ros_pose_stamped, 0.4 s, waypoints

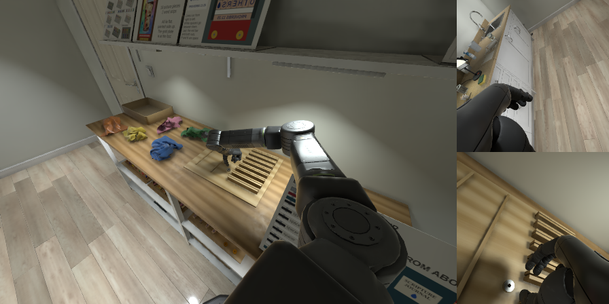R 479 -475 74, 0 0 -100, 2 -100 0, 29, tips 15 25 124, 24 68 125, 6 69 125, -10 40 66, -22 39 59. L 277 382 343, 0 0 -100, -87 -50 0, 96, tips 15 12 123, 21 -106 124, 4 -106 125, -13 -107 122, -28 -104 102. Base. Head -43 39. Camera 54 -59 619, 57 -54 -62, -68 -73 0
right_pose: {position: {x: 0.4792, y: -0.4749, z: 0.0744}, orientation: {x: -1.000, y: -0.008, z: 0.002, w: 0.001}}
right_gripper: {position: 0.0286}
right_thumb: {thumb_x: 0.0145, thumb_y: 0.0250, thumb_z: 0.1244}
right_index: {index_x: 0.0236, index_y: 0.0683, index_z: 0.1252}
right_middle: {middle_x: 0.0063, middle_y: 0.0688, middle_z: 0.1251}
right_ring: {ring_x: -0.0097, ring_y: 0.0401, ring_z: 0.0662}
right_little: {little_x: -0.0215, little_y: 0.0392, little_z: 0.0593}
left_pose: {position: {x: 0.2768, y: 0.3816, z: 0.3429}, orientation: {x: -0.866, y: 0.499, z: 0.000, w: 0.001}}
left_gripper: {position: 0.0960}
left_thumb: {thumb_x: 0.0151, thumb_y: 0.0120, thumb_z: 0.1231}
left_index: {index_x: 0.0211, index_y: -0.1057, index_z: 0.1242}
left_middle: {middle_x: 0.0040, middle_y: -0.1062, middle_z: 0.1253}
left_ring: {ring_x: -0.0125, ring_y: -0.1069, ring_z: 0.1215}
left_little: {little_x: -0.0281, little_y: -0.1044, little_z: 0.1022}
base: {forward: 0.0000, left: 0.0000, turn_left: 0.000}
head: {pan: -0.753, tilt: 0.673}

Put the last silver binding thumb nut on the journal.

right_pose: {position: {x: 0.4903, y: -0.4676, z: 0.0457}, orientation: {x: -1.000, y: 0.023, z: 0.002, w: 0.001}}
right_gripper: {position: 0.0280}
right_thumb: {thumb_x: 0.0144, thumb_y: 0.0243, thumb_z: 0.1239}
right_index: {index_x: 0.0238, index_y: 0.0690, index_z: 0.1252}
right_middle: {middle_x: 0.0063, middle_y: 0.0688, middle_z: 0.1250}
right_ring: {ring_x: -0.0097, ring_y: 0.0401, ring_z: 0.0664}
right_little: {little_x: -0.0209, little_y: 0.0390, little_z: 0.0585}
left_pose: {position: {x: 0.2772, y: 0.3817, z: 0.3427}, orientation: {x: -0.866, y: 0.500, z: -0.001, w: 0.001}}
base: {forward: -0.0001, left: 0.0000, turn_left: 0.000}
head: {pan: -0.751, tilt: 0.672}
